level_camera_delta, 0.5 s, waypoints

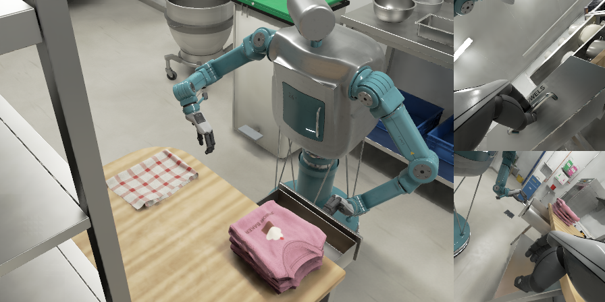R -79 1077 1387, 3 100 -5, 53 -5 -85, 45, tips 15 17 125, 21 77 126, 4 77 126. L 319 1142 1082, -73 16 -66, 11 99 11, 0, tips 14 -44 123, 17 -51 124, 4 -48 123. Base. Camera 1848, 0 62 78, 100 0 0

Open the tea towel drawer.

R500500500500500500500t500500500i500499500m500500500 L510499509500500500500t504478490i502515493m501504498 B500500500
